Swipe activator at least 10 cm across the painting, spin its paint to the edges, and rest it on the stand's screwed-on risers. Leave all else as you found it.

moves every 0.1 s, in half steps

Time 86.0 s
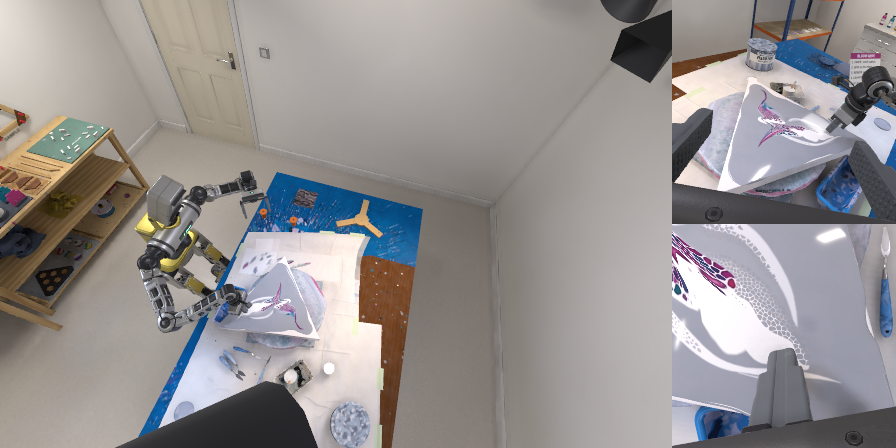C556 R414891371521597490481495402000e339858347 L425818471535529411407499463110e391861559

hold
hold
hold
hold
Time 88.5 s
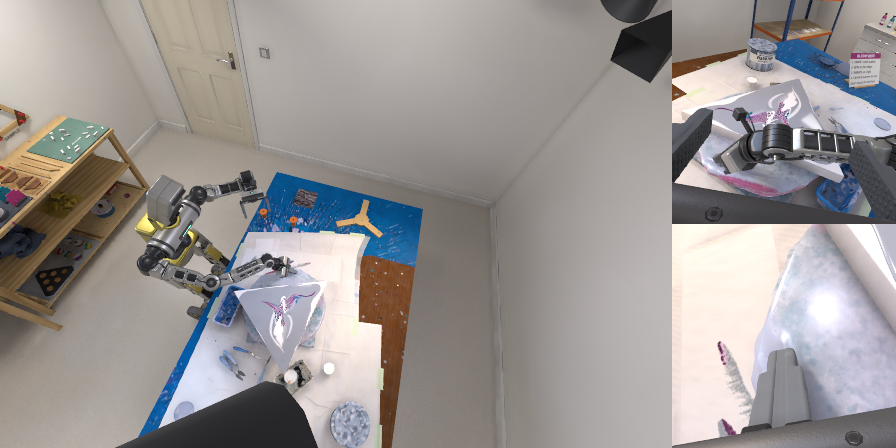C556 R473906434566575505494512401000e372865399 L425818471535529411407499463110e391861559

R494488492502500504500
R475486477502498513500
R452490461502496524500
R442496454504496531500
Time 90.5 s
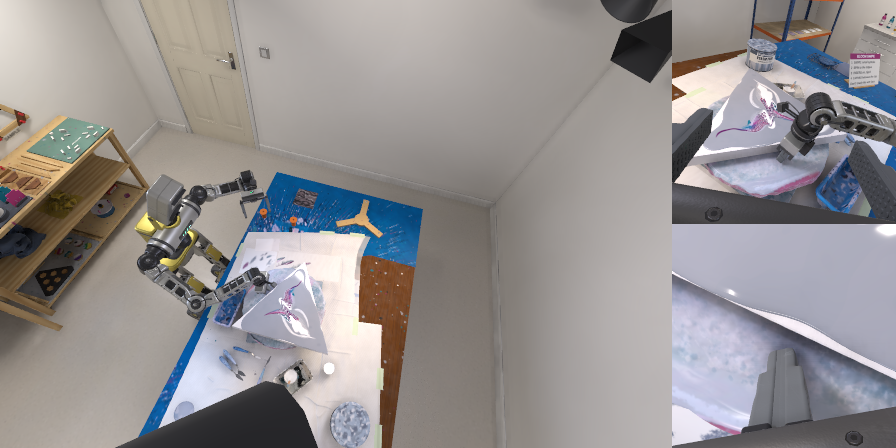C556 R433907402518598503489505401000e362866372 L425818471535529411407499463110e391861559

R458506193463524507500
R532462193463522482500
R574410236465514467500
R560370324472506471500
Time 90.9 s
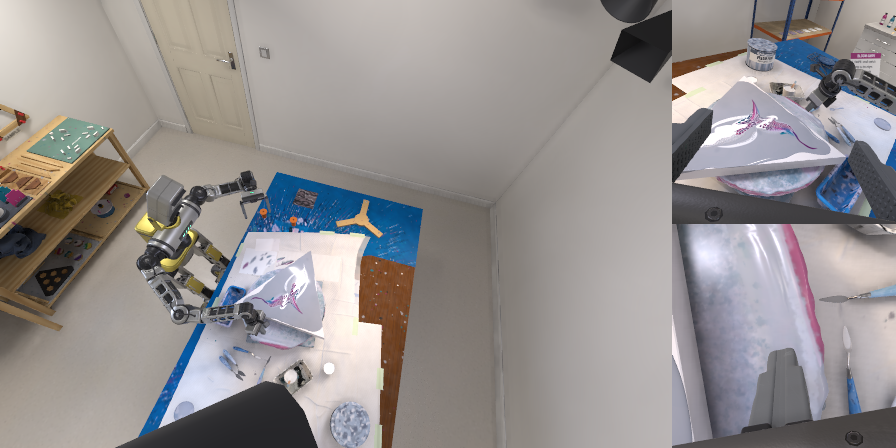C556 R440895342530592476474483405000e352856356 L425818471535529411407499463110e391861559

R518362410
R494404486497500497500
R484466540503498500500
R480508580507496504500
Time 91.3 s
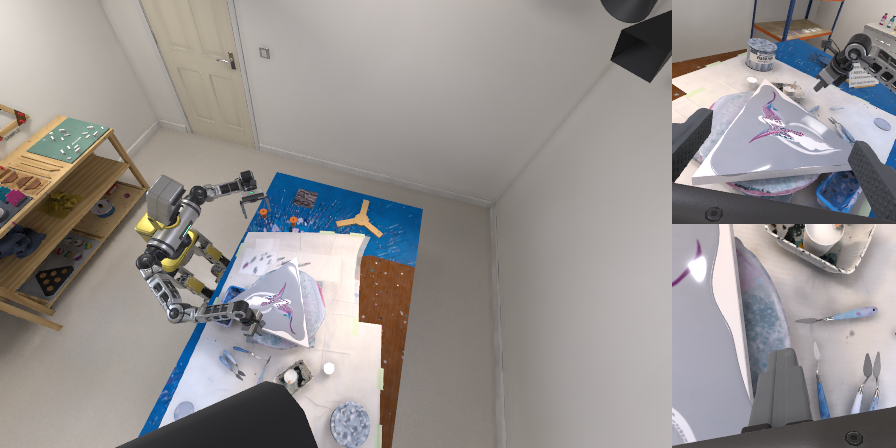C556 R439879342532591475475483405000e352847354 L425818471535529411407499463110e391861559

R474520601512496505500
R472520616512494505500
R470520617512494505500
R470520617513494507500
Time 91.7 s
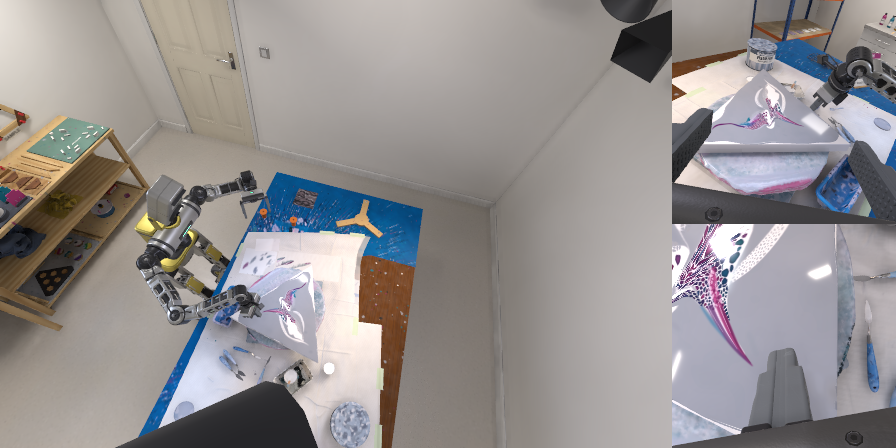C556 R432884367530594484479490403000e350852354 L425818471535529411407499463110e391861559

R470520617514492505500
R469520619514492505500e515528519
R470518617512494505500e519530526
R470520617512494505500e524524530
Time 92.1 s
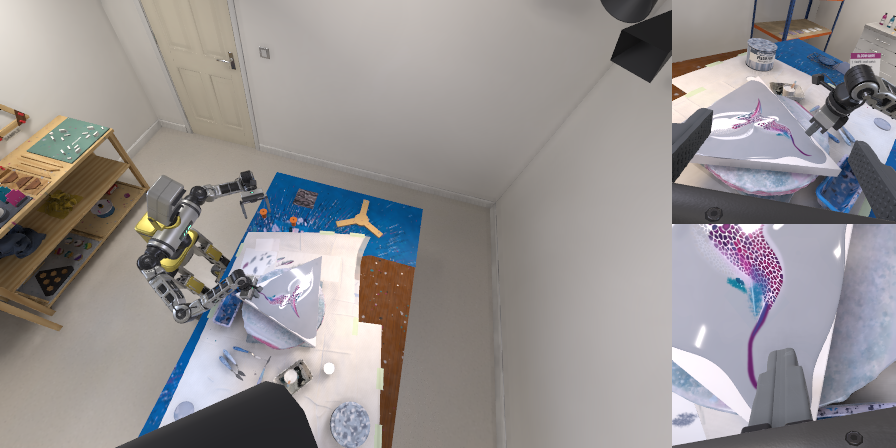C556 R426888393527596494485498401000e353858358 L425818471535529411407499463110e391861559

R470518614513492507500
R474516599512494505500
R480514577509496505500
R487508546
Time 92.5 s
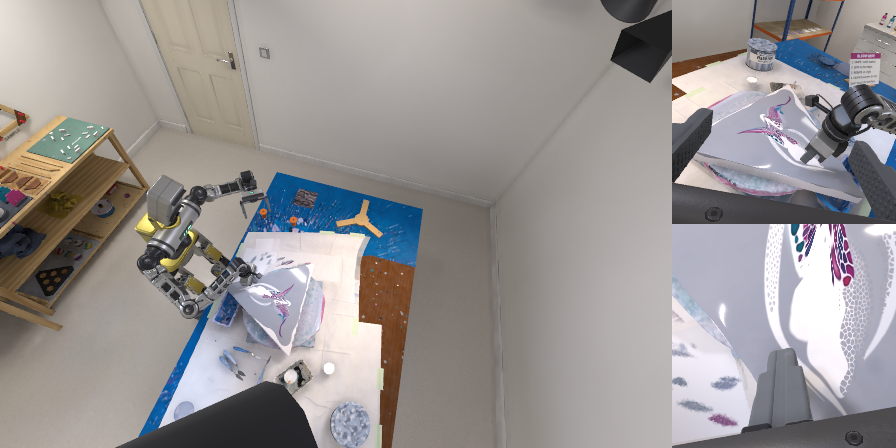C556 R420891412523597502489505401000e358862364 L425818471535529411407499463110e391861559

R495502517
hold
hold
hold
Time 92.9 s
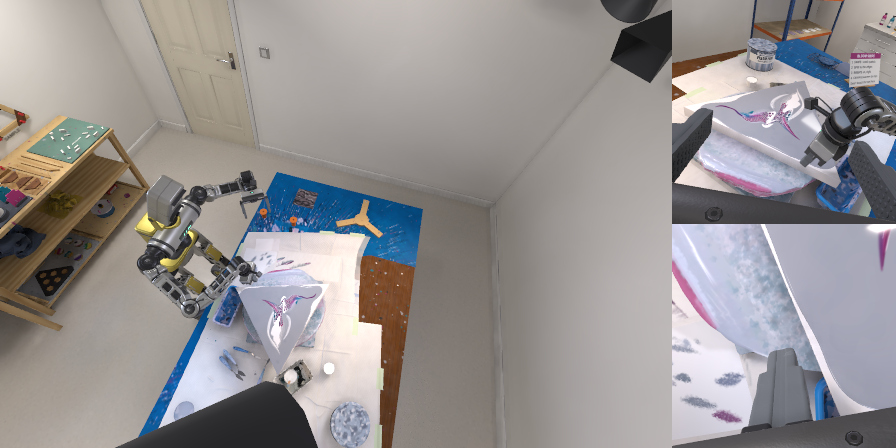C556 R420891413523597502489505401000e358862365 L425818471535529411407499463110e391861559

hold
R500500500
hold
hold
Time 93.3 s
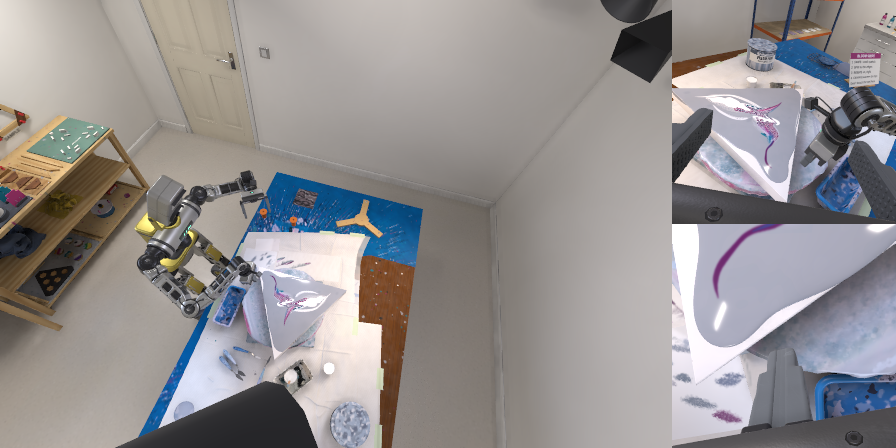C556 R420891413523597502489505401000e358862365 L425818471535529411407499463110e391861559

hold
hold
hold
hold
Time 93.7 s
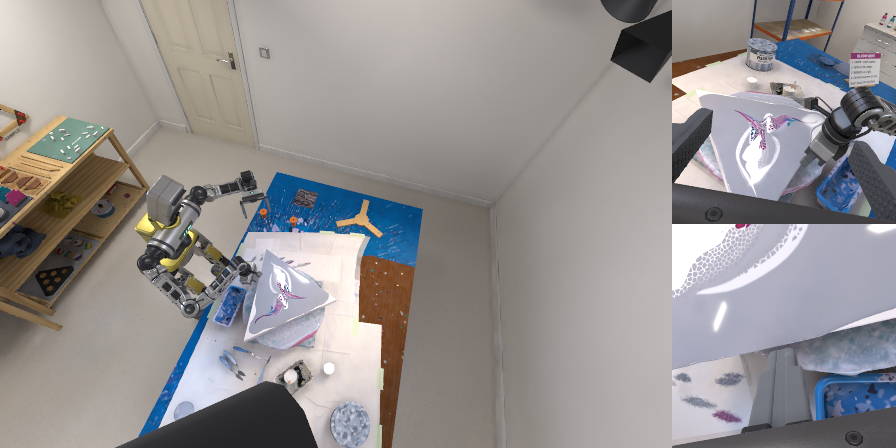C556 R420891413523597502489505401000e358862365 L425818471535529411407499463110e391861559

hold
hold
hold
hold
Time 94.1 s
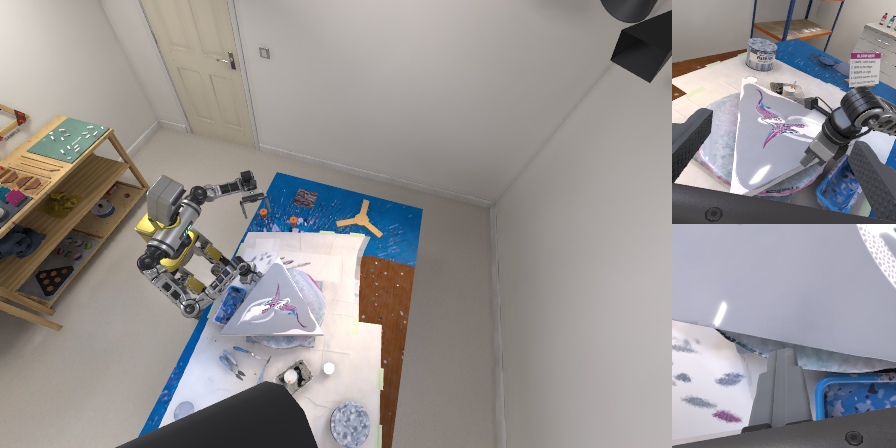C556 R420891413523597502489505401000e358862365 L425818471535529411407499463110e391861559

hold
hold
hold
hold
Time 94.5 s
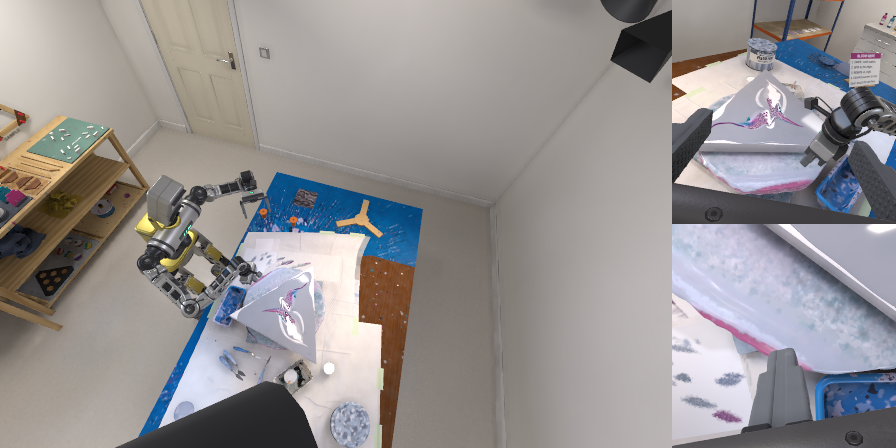C556 R420891413523597502489505401000e358862365 L425818471535529411407499463110e391861559

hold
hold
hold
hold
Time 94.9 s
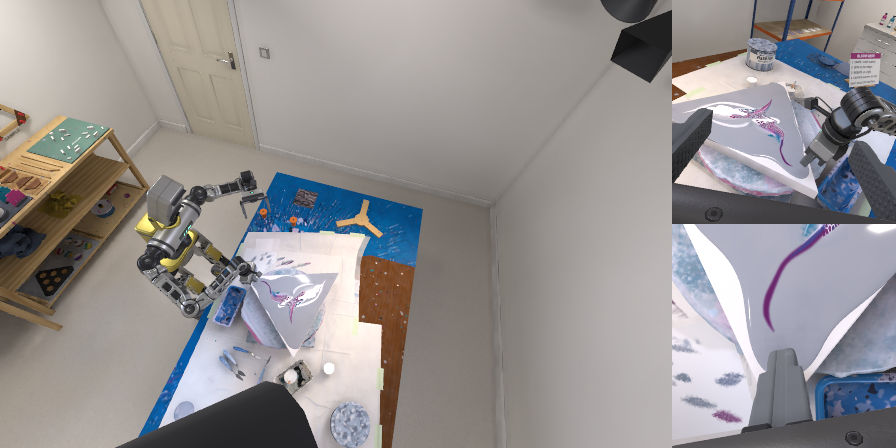C556 R420891413523597502489505401000e358862365 L425818471535529411407499463110e391861559

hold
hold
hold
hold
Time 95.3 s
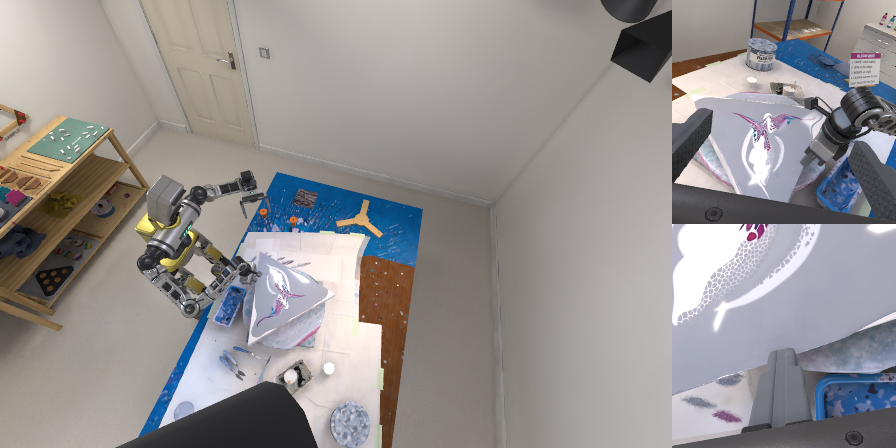C556 R420891413523597502489505401000e358862365 L425818471535529411407499463110e391861559

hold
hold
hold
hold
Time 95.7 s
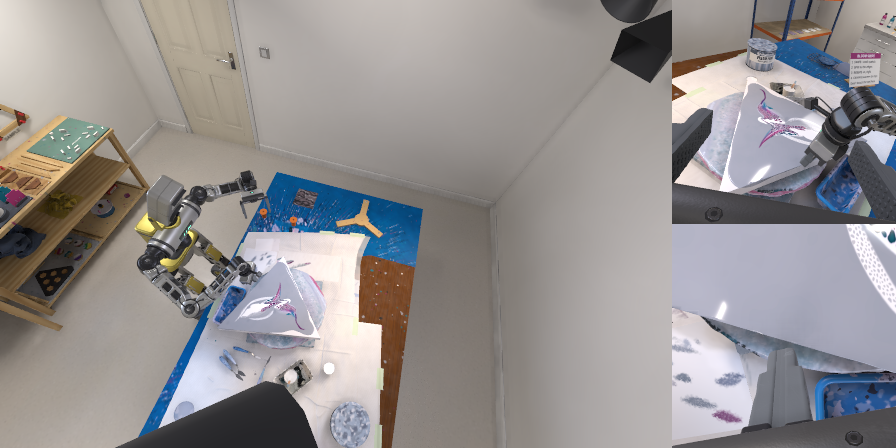C556 R420891413523597502489505401000e358862365 L425818471535529411407499463110e391861559

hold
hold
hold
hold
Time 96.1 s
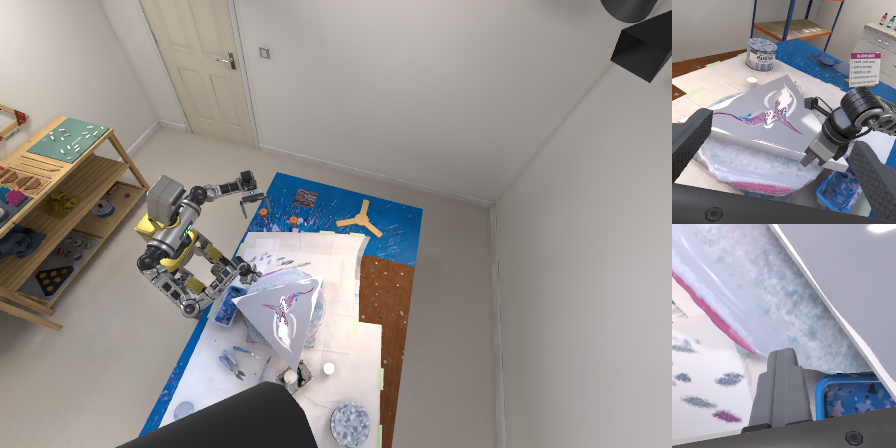C556 R420891413523597502489505401000e358862365 L425818471535529411407499463110e391861559

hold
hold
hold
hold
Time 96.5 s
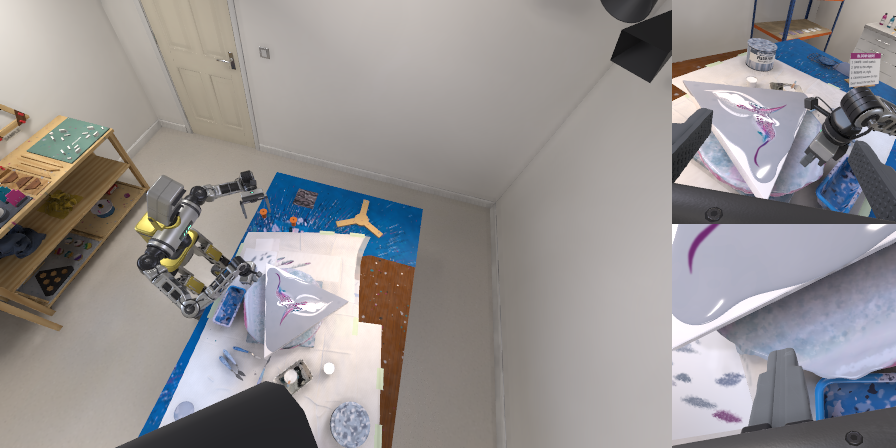C556 R420891413523597502489505401000e358862365 L425818471535529411407499463110e391861559

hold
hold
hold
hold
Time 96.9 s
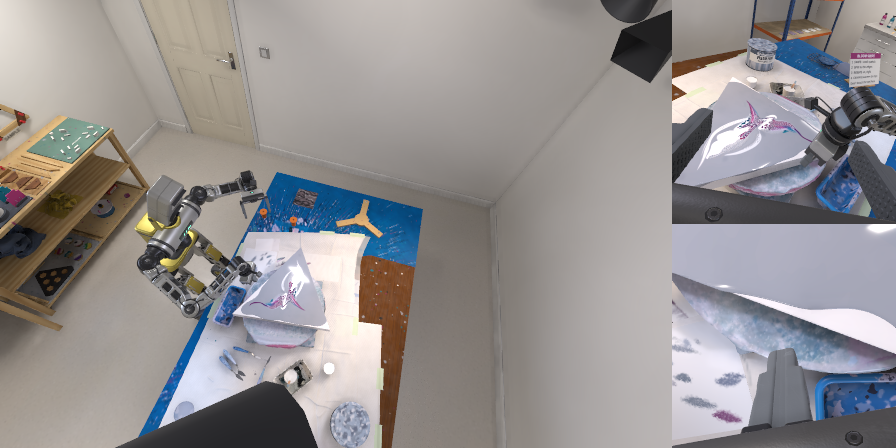C556 R420891413523597502489505401000e358862365 L425818471535529411407499463110e391861559

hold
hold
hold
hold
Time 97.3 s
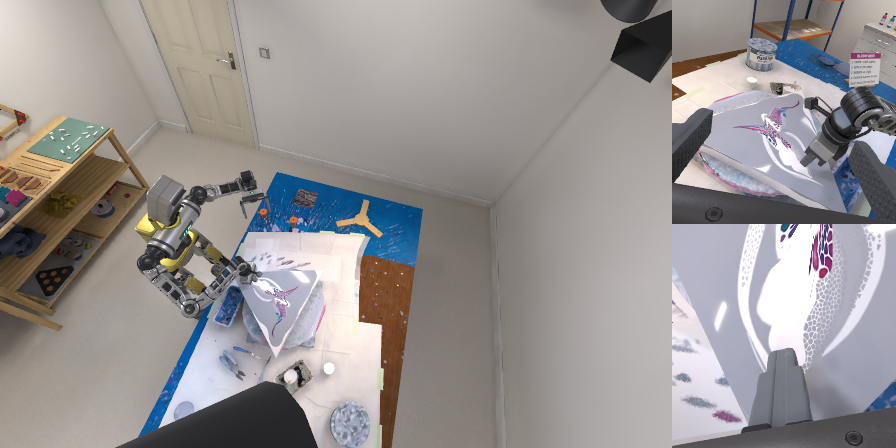C556 R420891413523597502489505401000e358862365 L425818471535529411407499463110e391861559

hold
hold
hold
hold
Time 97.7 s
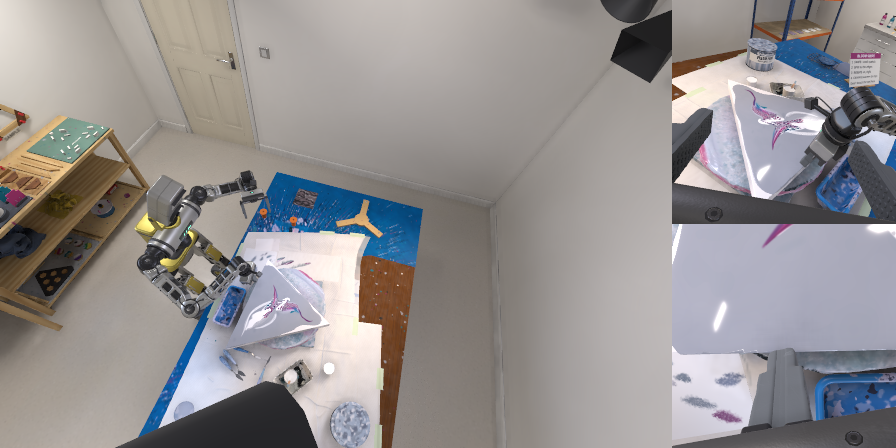C556 R420891413523597502489505401000e358862365 L425818471535529411407499463110e391861559

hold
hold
R477508448497502500500
R456522388494504500500
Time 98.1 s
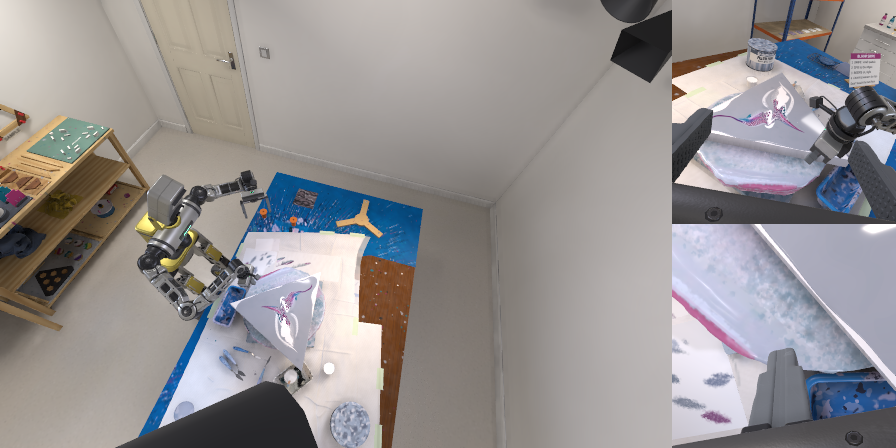C556 R417892406523597501488503401000e356862362 L426818472535529411407499463110e391861559

R464558327489508500500
R490586291485512502500
R535572292484512499500
R577540312483508492500
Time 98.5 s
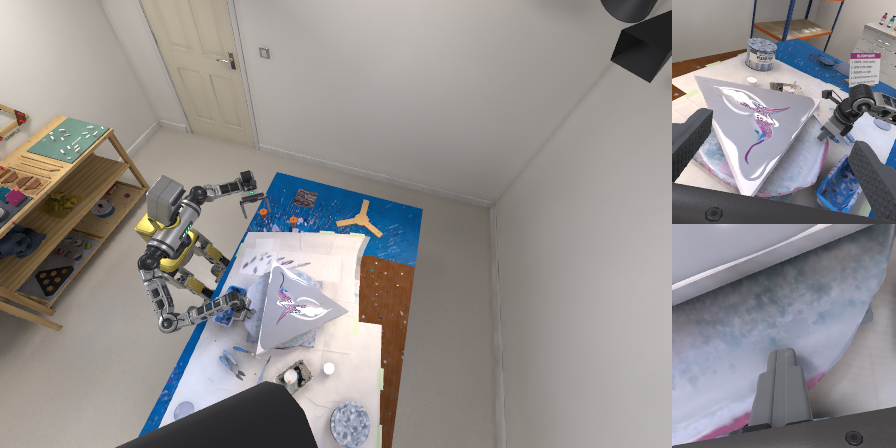C556 R419907363523597489480493402000e338864348 L425818471535529411407499463110e391861559

R608516346482504478500
R625508384483502462500
R622508422486498459500
R607508455489496465500
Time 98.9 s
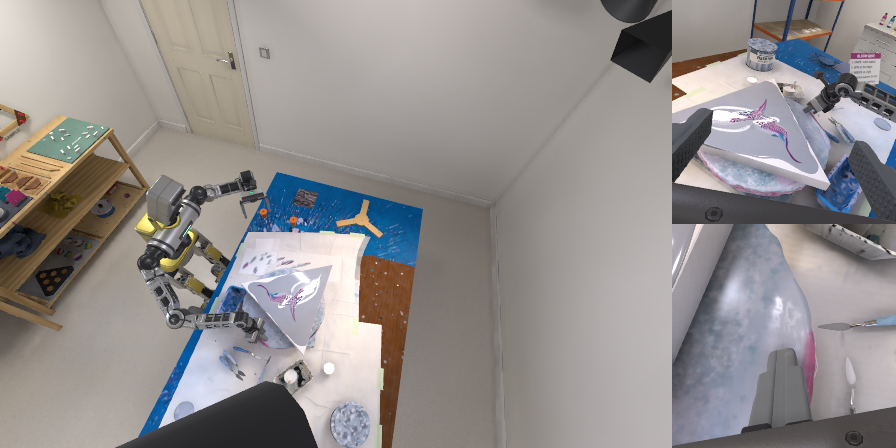C556 R444906339548585478477488403000e345863352 L425818471535529411407499463110e391861559

R584508477492498473500
R566508491494498480500
R547510497497498486500
R531510502498498490500
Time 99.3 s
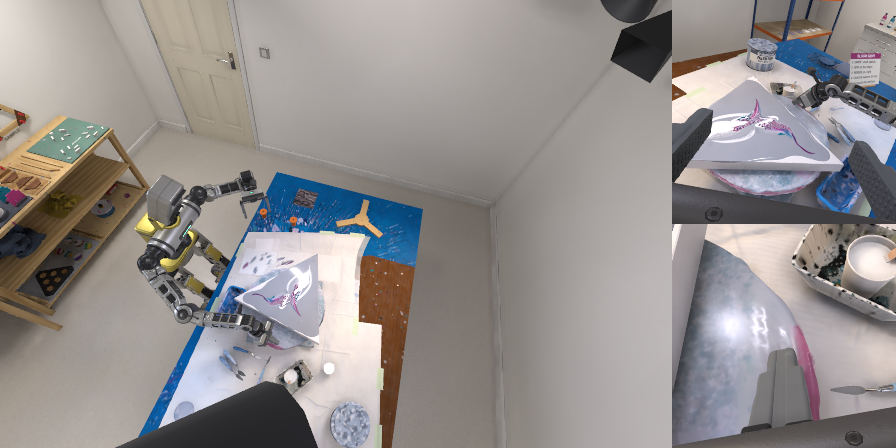C556 R457906336560576476477488404000e352863359 L425818471535529411407499463110e391861559

R519510504
hold
hold
hold
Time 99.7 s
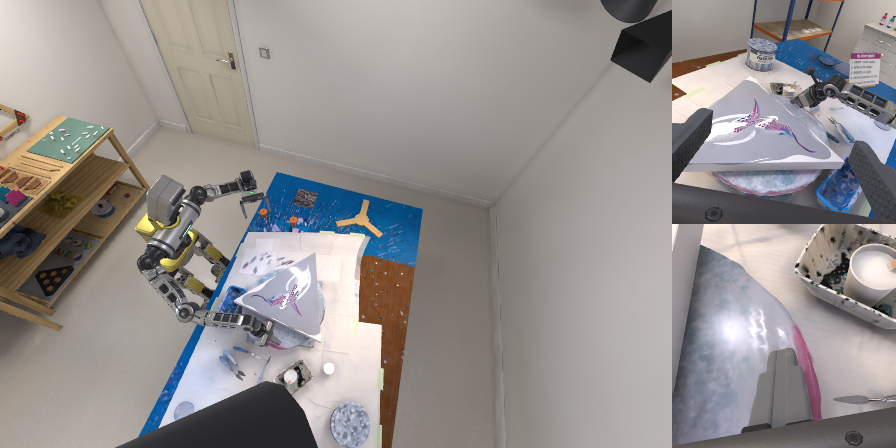C556 R459906336561575476477487404000e354863360 L425818471535529411407499463110e391861559

R495510506504492504500
R489510506509484508500
R482512505510476512500
R478512506512470514500
